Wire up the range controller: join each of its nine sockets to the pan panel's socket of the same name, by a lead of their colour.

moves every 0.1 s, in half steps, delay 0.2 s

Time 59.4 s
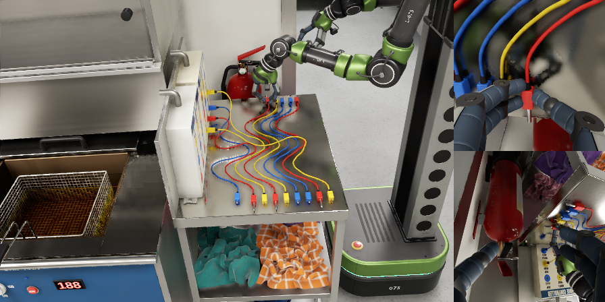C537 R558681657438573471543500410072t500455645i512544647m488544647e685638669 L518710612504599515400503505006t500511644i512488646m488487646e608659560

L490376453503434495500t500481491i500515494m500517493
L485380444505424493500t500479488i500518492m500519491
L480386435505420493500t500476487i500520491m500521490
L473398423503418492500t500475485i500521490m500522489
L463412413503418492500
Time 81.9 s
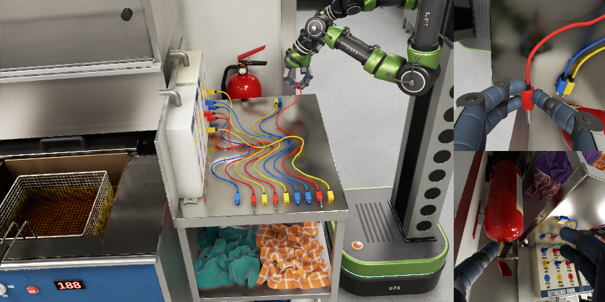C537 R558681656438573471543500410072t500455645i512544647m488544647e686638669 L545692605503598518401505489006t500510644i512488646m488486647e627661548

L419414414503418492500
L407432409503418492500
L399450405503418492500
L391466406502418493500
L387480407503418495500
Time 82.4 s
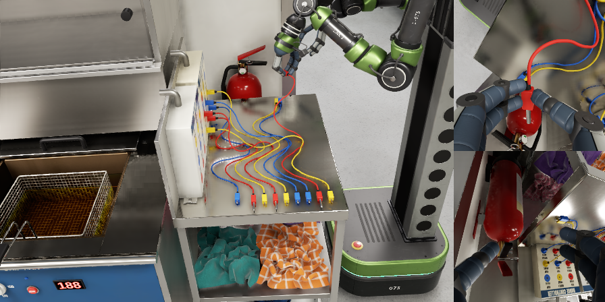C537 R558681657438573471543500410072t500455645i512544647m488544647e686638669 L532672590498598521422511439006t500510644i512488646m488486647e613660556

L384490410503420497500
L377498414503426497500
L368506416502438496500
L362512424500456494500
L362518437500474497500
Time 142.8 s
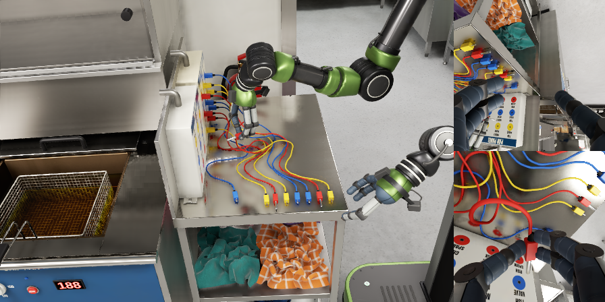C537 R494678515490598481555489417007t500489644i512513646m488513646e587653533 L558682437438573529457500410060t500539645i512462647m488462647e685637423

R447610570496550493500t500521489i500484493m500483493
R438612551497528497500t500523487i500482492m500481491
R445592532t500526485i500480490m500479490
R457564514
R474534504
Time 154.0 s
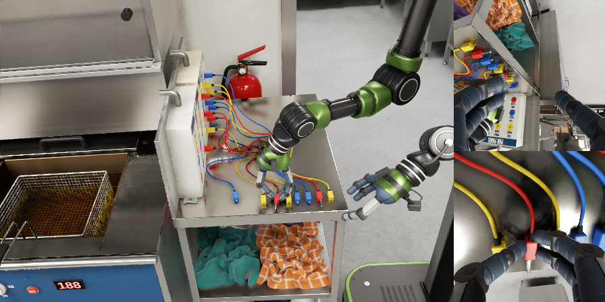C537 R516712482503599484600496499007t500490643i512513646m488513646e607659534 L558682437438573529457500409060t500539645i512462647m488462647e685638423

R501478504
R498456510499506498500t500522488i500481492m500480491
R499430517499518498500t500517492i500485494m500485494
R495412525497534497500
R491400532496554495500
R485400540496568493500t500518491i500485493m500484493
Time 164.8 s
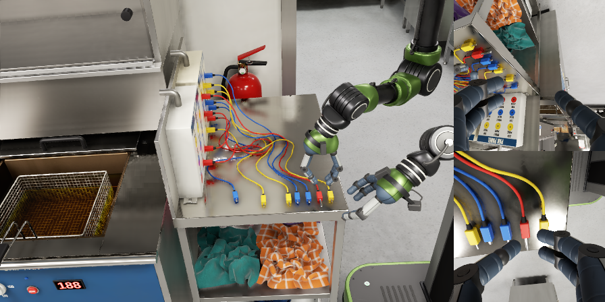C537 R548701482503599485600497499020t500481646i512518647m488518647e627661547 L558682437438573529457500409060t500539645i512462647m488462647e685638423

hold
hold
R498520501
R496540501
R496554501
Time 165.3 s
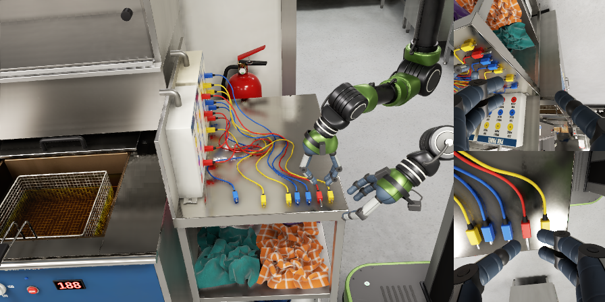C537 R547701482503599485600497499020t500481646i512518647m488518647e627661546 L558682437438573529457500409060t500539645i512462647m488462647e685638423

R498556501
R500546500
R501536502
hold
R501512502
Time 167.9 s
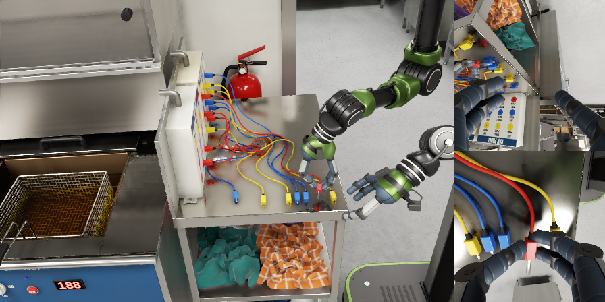C537 R546704483502599483600497494007t500489644i512513646m488513647e628661547 L558682437438573529457500410060t500539645i512462647m488462647e685638423

R423404530495578491500t500523488i500480491m500479491
R403428532495580491500t500525485i500478489m500477489
R389454534496582493500
R381480535496582493500t500523487i500480490m500479490
R376502534496582493500t500517492i500484494m500484493
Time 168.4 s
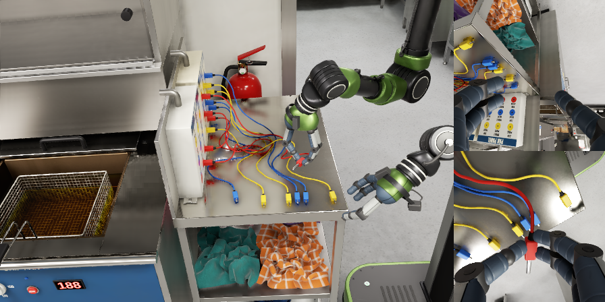C537 R532684489499598480585490449006t500490644i512513646m488513647e616661538 L558682437438573529457500409060t500539645i512462647m488462647e685637423

R376520531496580493500
R379534529496580493500t500518491i500483493m500482492
R381546527498578494500t500521489i500481491m500480491
R382556523498576494500t500524487i500479490m500478490
R381568522497562497500t500525486i500478489m500477489
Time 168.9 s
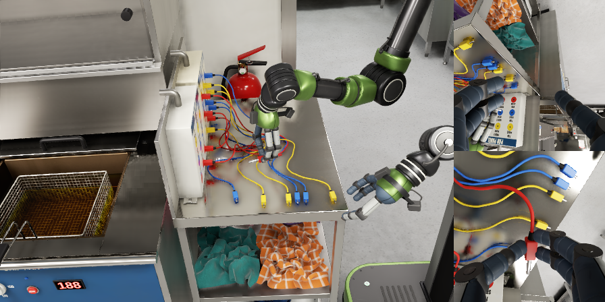C537 R508686495493598479544484412007t500489644i512513646m488513647e595655529 L558682437438573529457500409060t500539645i512462647m488462647e685637423

R378578519
R393576514
R417562509
R449540505
R474522501498500501500
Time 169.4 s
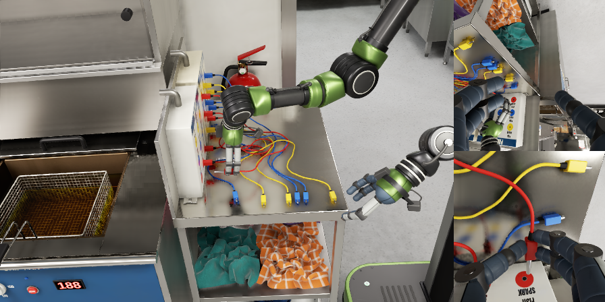C537 R483701499489598481513483402006t500490644i512513646m488513647e574644524 L557682437438573529458500409060t500539645i512462647m488462647e685637423

hold
Rt500520490i500482492m500481492
Rt500517492i500485494m500484493
hold
hold
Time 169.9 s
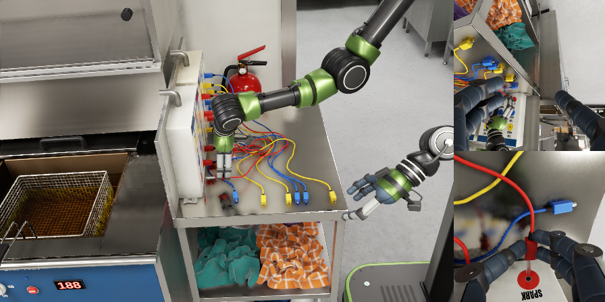C537 R478705499488597481512482402007t500490644i512513646m488513647e568639523 L558682437438573529457500410060t500539645i512462647m488462647e685637423

hold
R500498503503496500500
R497498503503492500500
R491498502
R486498502501496502500
R480498502
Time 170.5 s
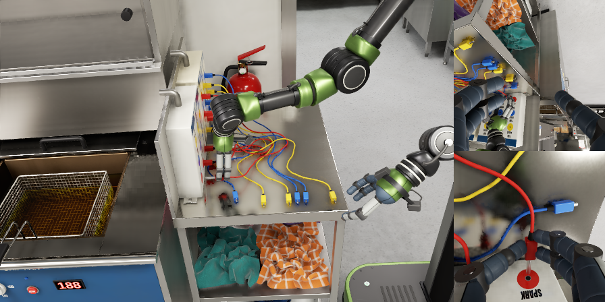C537 R478705499489598481515483403007t500489644i512513646m488513647e568639522 L558682437438573529457500409060t500539645i512462647m488462647e685637423

R477498501500500503500
R477498501500500503500
R477498501
R474496501501500504500
R474496501
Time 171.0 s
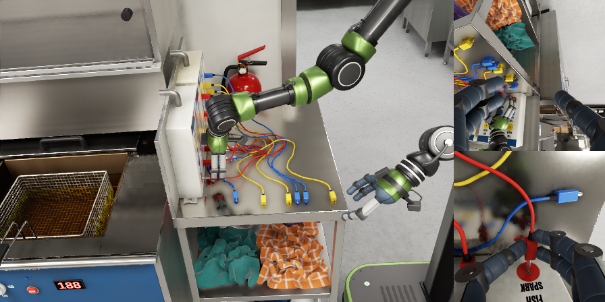C537 R473705499488598482516484403007t500489644i512513647m488513647e563635522 L558682437438573529457500409060t500539645i512462647m488462647e685637423

R472496501500500506500t500520490i500482492m500481492
R470498502t500523487i500480490m500479490
R467498502500500506500t500525485i500478489m500477489
R463498500498500507500
R469500501t500524486
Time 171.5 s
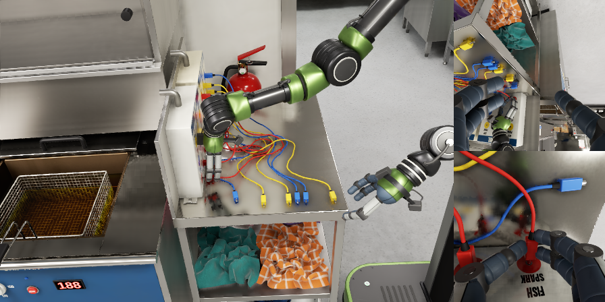C537 R470705499487597482517484403006t500490643i512513646m488513647e560632521 L558682437438573529457500410060t500539645i512462647m488462647e685638423

hold
R490498501500502500500
R497498500500502497500
R500498500499502496500
hold
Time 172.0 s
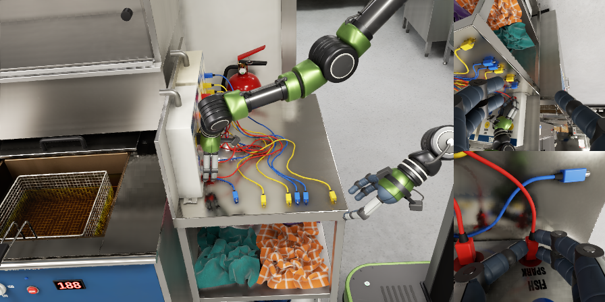C537 R468705499486597482517484403006t500491643i512514646m488514647e558630520 L558682437438573529457500410060t500539645i512462647m488462647e685638423

hold
hold
hold
R503498500
R506498500
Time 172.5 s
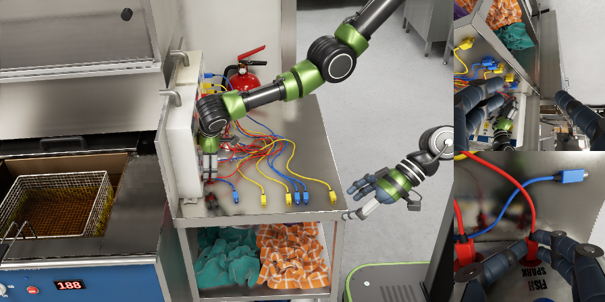C537 R468705499488597481516483403006t500491643i512513646m488513647e557629520 L558682437438573529457500410060t500539645i512462647m488462647e685638423

hold
Rt500522488i500479491m500479490
Rt500516493i500484494m500483493
hold
Rt500518491i500483493m500482492
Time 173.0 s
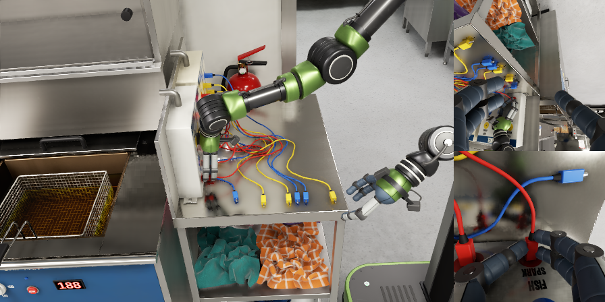C537 R468705499488597481516483403006t500490643i512513646m488513647e558630521 L557682437438573529457500409060t500539645i512462647m488462647e685637423

Rt500521489i500481492m500480491
Rt500523487i500479490m500478489
Rt500524486i500478490m500477489
hold
Rt500524486
Rt500521488i500480491m500479490
Rt500510495i500490495m500489495
Rt500497501i500500499m500500499
Rt500492502i500504500m500504500
Rt500491502i500505501m500504500
Rt500492502i500505501m500504500
Rt500497501i500502501m500502500
Rt500501500
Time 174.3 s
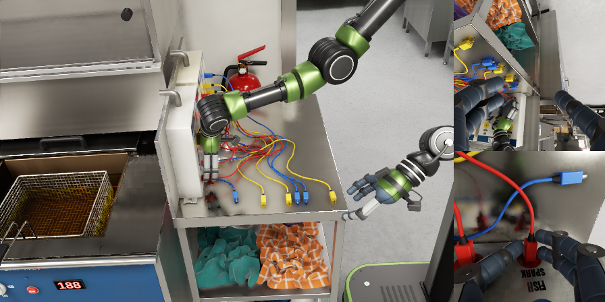C537 R469705499488597481516483403016t500483645i512516646m488516647e559631521 L558682437438573529457500410060t500539645i512462647m488462647e685637423

R504490502i500499500m500499500
R511472501
R531452496501490502500
R562438491503472503500
R593440485504450505500
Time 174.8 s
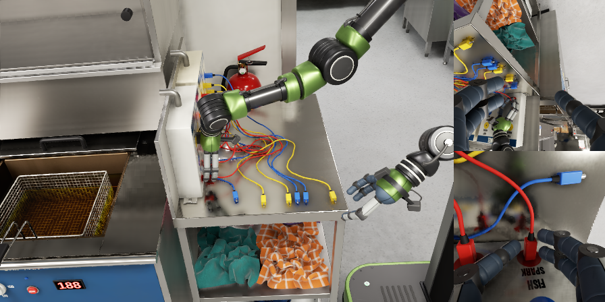C537 R469703499488597481516483403020t500481646i512518647m488518647e559631521 L557682437438573529457500410060t500539645i512462647m488462647e685637423

R616452481505434503500
R629466475507424505500
R632478472507420505500
R634486468505418506500
R633492466505418506500
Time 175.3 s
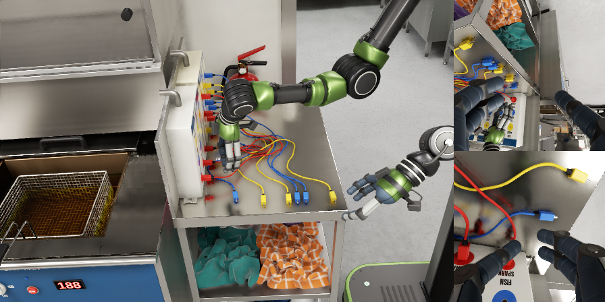C537 R486693496491598481546487412019t500482646i512518647m488517647e578647524 L558682437438573529457500410060t500539645i512462647m488462647e685637423

R633498466505418506500
R633502466505420506500
R630512466505422506500
R625522467505424506500
R605534472504438505500
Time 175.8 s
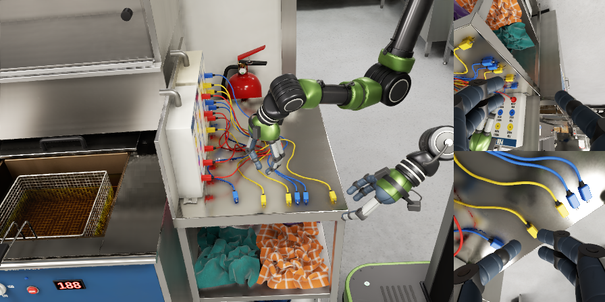C537 R512692488498598482586493450019t500482646i512518647m488517647e601657531 L558682437438573529457500410060t500539645i512462647m488462647e685638423

R578544480
R546540489500482500500
R523528496
hold
hold
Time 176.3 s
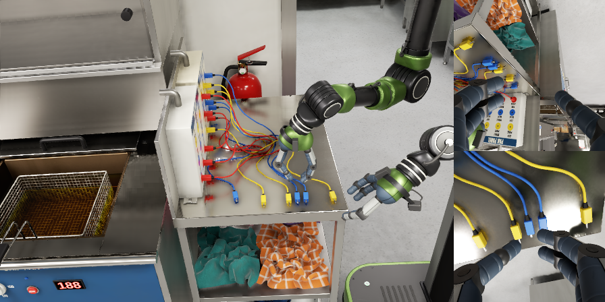C537 R532698483501599485599497486019t500482646i512518647m488517647e617661538 L558682437438573529457500410060t500539645i512462647m488462647e685638423

hold
hold
R510510496498496489500
R522522492497490479500
R530532489496486469500
R533536489497486466500
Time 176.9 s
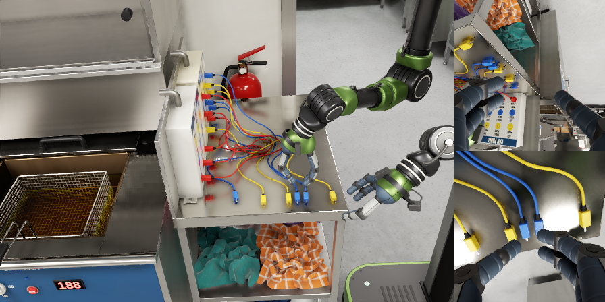C537 R533700483503599484599495487019t500482646i512518647m488517647e617661539 L558682437438573529457500410060t500539645i512462647m488462647e685638423

R525534492496490474500
R514530495
R507524499
R506516500
R508510501
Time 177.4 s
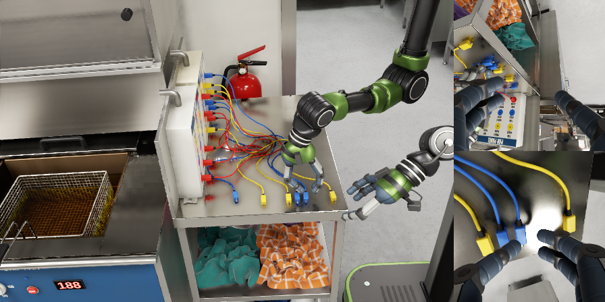C537 R538707481522596483597477495019t500482646i512518647m488517647e614660537 L558682437438573529457500409060t500539645i512462647m488462647e685638423

R511504501
R516502500
R517500501t500499500
R514492501
R507484502
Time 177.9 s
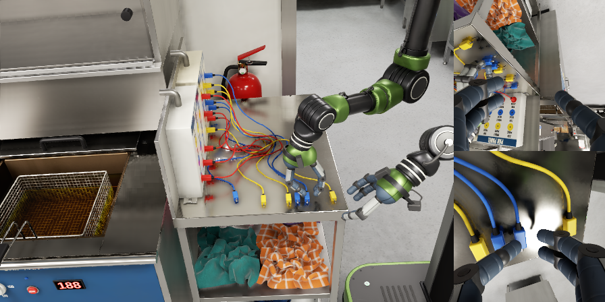C537 R540709480522596483597476495019t500482645i512518647m488517647e615660538 L558682437438573529457500410060t500539645i512462647m488462647e685637423

R497474503501500502500
R487468503501500507500
R470466508500500518500
R454466511502500530500
R451474511502500533500
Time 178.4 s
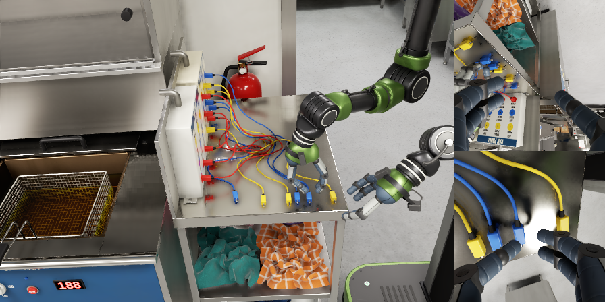C537 R540706480522596483597477495019t500481645i512518647m488517647e616661538 L558682437438573529457500410060t500539645i512462647m488462647e685638423

R458484510501500528500
R474492507
hold
hold
hold
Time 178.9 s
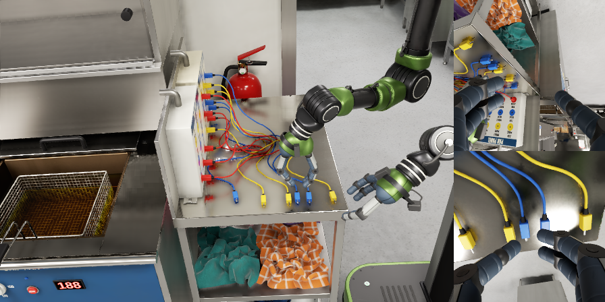C537 R532701482504599484600495495019t500481645i512518647m488517647e617661539 L558682437438573529457500410060t500539645i512462647m488462647e685638423

hold
R506516500501498502500
R511532501
R511546501
R506548500
R503542500
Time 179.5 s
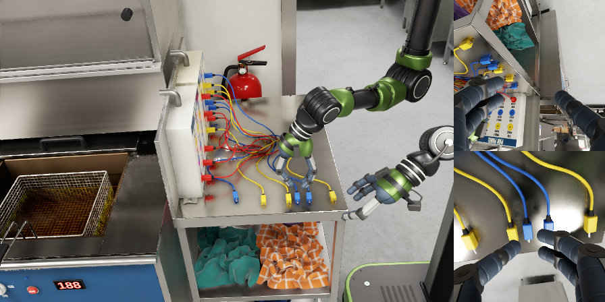C537 R532703482503599484600496496019t500481645i512518647m488517647e618661539 L558682437438573529457500410060t500539645i512462647m488462647e685638423

R503532500
R503524500
R501520502
R501514502
hold
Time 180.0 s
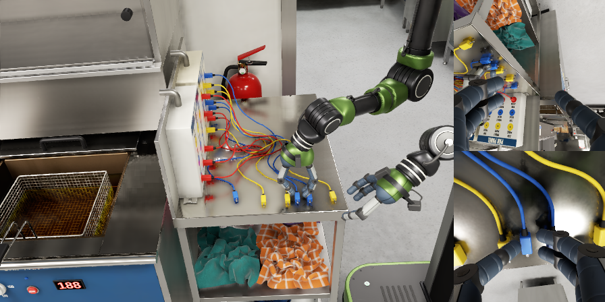C537 R532711482503599485600497496019t500482645i512517647m488517647e619661540 L558682437438573529457500409060t500539645i512462647m488462647e685638423

Rm500501500
Ri500501500
hold
hold
Rm500502500
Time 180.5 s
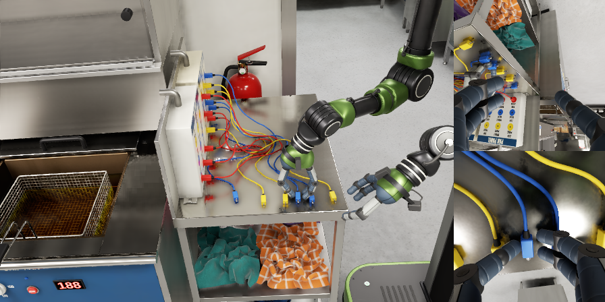C537 R532712482503599484600497496019t500481645i512517647m488517646e619661540 L558682437438573529457500409060t500539645i512462647m488462647e685637423

hold
hold
Rm500500501
Rm500499500
Rt500504500i500496500m500495500
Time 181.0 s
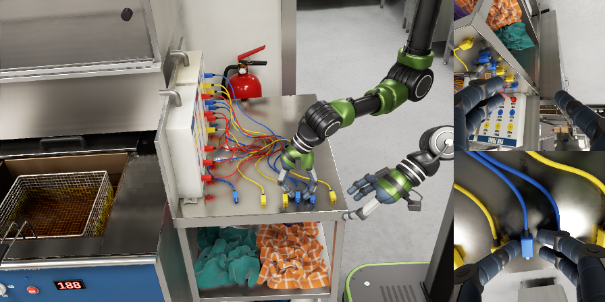C537 R532712482503599485600497496019t500481645i512517646m488518646e619661540 L558682437438573529457500410060t500539645i512462647m488462647e685638423

R501502504m500494499
R501502507t500505500m500495500
Rt500505500i500496500m500495500
R501496507t500501500i500500501m500499500
R502480509t500511495i500492497m500491496
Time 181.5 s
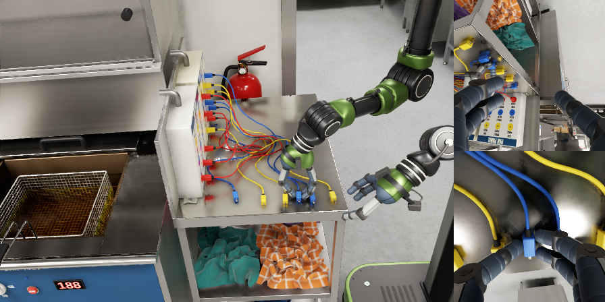C537 R532712483503599484600497496013t500485645i512514646m488514647e619661540 L558682437438573529457500409060t500539645i512462647m488462647e685638423

R499456514500502500500t500522488i500484492m500483491
R496418522499512498500t500527484i500478489m500478489
R492386533499528498500
R487366546497548497500t500522489i500481492m500481492
R478364557496566495500t500519491i500483493m500483493
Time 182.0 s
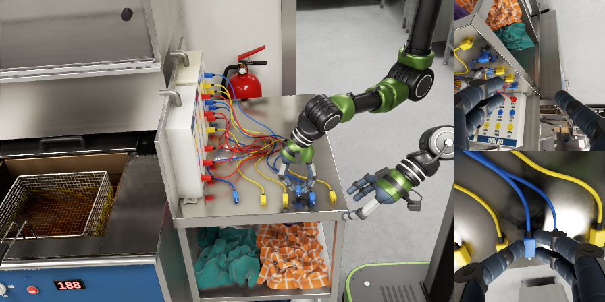C537 R532707485503599484600497494008t500488644i512513646m488512646e619661540 L558682437438573529457500410060t500539645i512462647m488462647e685638423

R466370570495576494500t500521489i500481492m500480491
R451380580495580491500t500524487i500478490m500478489
R437400592495582491500
R421422601495582491500
R409452606495582491500
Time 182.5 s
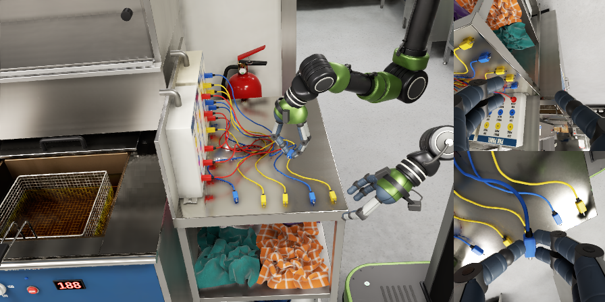C537 R527681496498598481589493455008t500488644i512513646m488513646e612660537 L558682437438573529457500410060t500539645i512462647m488462647e685638423

R398476608496582493500
R392500605496582493500
R387518599496580493500
R382538593496574493500
R378552583498562494500
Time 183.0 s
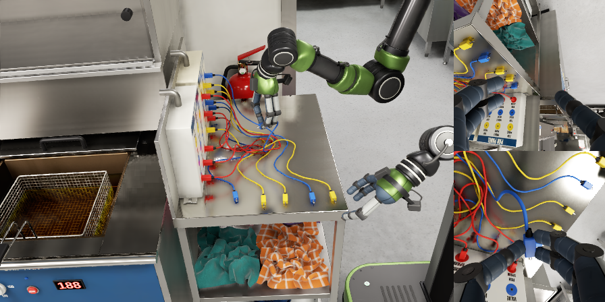C537 R509672516493598479550486415008t500488644i512513646m488512646e594656535 L558682437438573529457500409060t500539645i512462647m488462647e685637423

R373566571499540498500
R380572554
R403562535
R435546517
R466524506
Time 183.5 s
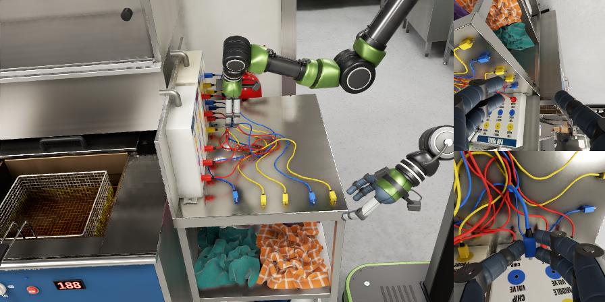C537 R484682532489598481513482402008t500488644i512513646m488512646e575647537 L557682437438573529457500409060t500539645i512462647m488462647e685637423

hold
Rt500521490i500481491m500480491
Rt500516493i500484493m500484493
hold
hold
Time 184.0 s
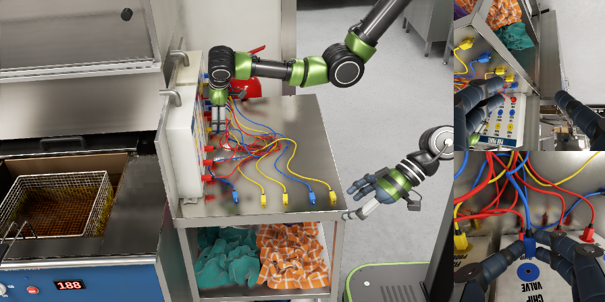C537 R475688535488597481513482402008t500488644i512513646m488512646e569643538 L558682437438573529457500410060t500539645i512462647m488462647e685637423

R492500499500508500500
R480498499500518500500
R473498500500522500500
R473498500
R476498500500500500500
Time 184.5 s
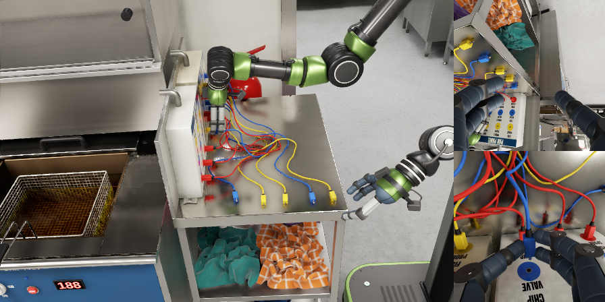C537 R474688535487597481510483402008t500487644i512513646m488512646e568642537 L558682437438573529457500409060t500539645i512462647m488462647e685637423

R479498503501486502500
R480498504500480503500
R480498504500480503500t500517492m500483493
R473498502500486506500t500520490i500481491m500481491
R469498501t500523488i500479490m500479490
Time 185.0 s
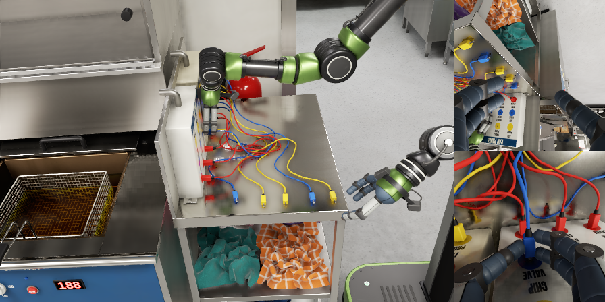C537 R469688535488598482509483402008t500487644i512513646m488512646e563639537 L558682437438573529457500410060t500539645i512462647m488462647e685637423

R473500500t500524487i500478489m500478489
Rt500525485i500479490m500479490
R487498501500500503500t500525486
R496498501500500500500
R500498500
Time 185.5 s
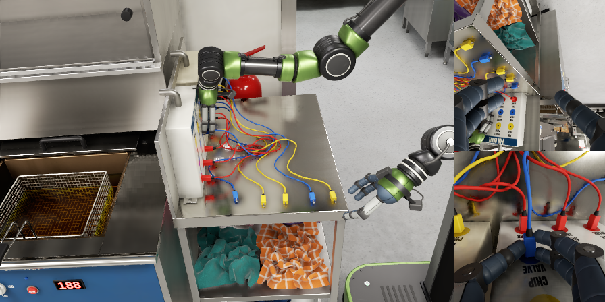C537 R467688535488597481515483403008t500488644i512514646m488512646e562637537 L558682437438573529457500410060t500539645i512462647m488462647e685638423

hold
hold
hold
hold
R502498499
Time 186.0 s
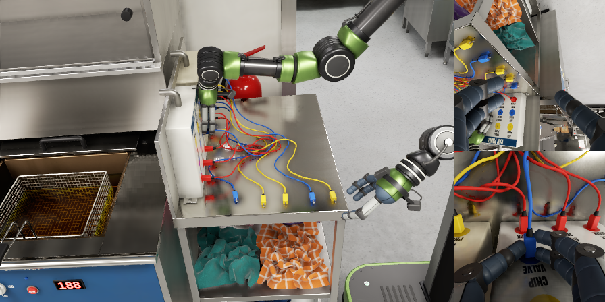C537 R467688535488597481515483403008t500488644i512514646m488512646e562638537 L558682437438573529457500409060t500539645i512462647m488462647e685638423

R504498499
R506498500
hold
hold
hold
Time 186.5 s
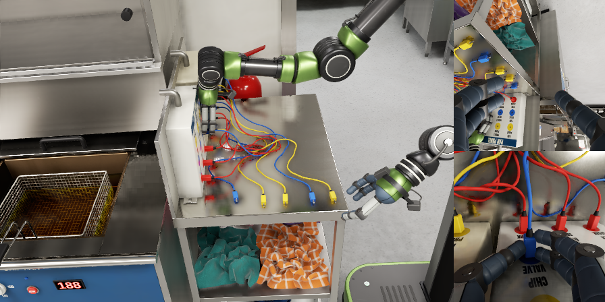C537 R468688535488597481515483403008t500488644i512514646m488512646e563638537 L557682437438573529457500409060t500539645i512462647m488462647e685637423

hold
Rt500513494i500489496m500489496
Rt500501500i500499500m500499500
Rt500499500i500501500m500501500
Rt500498500i500502500m500502500
hold
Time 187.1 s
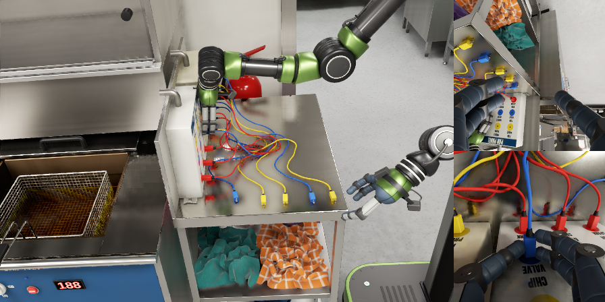C537 R468688535488597481515483403011t500486644i512515647m488514647e563638537 L558682437438573529457500409060t500539645i512462647m488462647e685637423

R503500500
R506492500
R508478501
R520458496501496502500
R536440487501486502500
R552438471503468503500t500499500m500502500
